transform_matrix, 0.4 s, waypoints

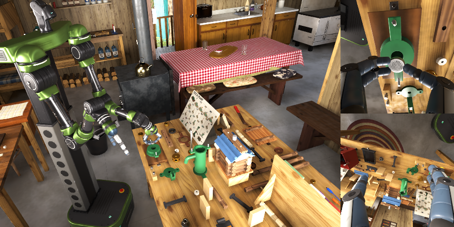R 522 -368 447, 29 1 -96, -69 69 -21, 126, tips 0 -75 146, 12 74 147, -12 74 147. L 530 81 99, 0 0 -100, 94 34 0, 23, tips 0 20 128, 12 -21 131, -12 -19 131. Base. Camera 978 -1189 1190, -20 82 -54, 98 19 -7
right matrix: -0.658 -0.694 0.292 0.522 -0.724 0.689 0.005 -0.368 -0.205 -0.208 -0.956 0.447; gripper: 0.126; thumb: 0.000 -0.075 0.146; index: 0.012 0.074 0.147; middle: -0.012 0.074 0.147
left matrix: -0.342 0.940 -0.003 0.530 0.940 0.342 -0.003 0.081 -0.002 -0.004 -1.000 0.099; gripper: 0.023; thumb: 0.000 0.020 0.128; index: 0.012 -0.021 0.131; middle: -0.012 -0.019 0.131
base: 0.000 0.000 0.000

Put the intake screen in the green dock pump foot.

right matrix: -0.658 -0.694 0.291 0.522 -0.725 0.689 0.005 -0.368 -0.204 -0.208 -0.957 0.447
left matrix: -0.343 0.938 -0.058 0.533 0.938 0.338 -0.076 0.076 -0.052 -0.080 -0.995 0.066; gripper: 0.008; thumb: 0.000 0.012 0.124; index: 0.012 -0.012 0.127; middle: -0.012 -0.011 0.126
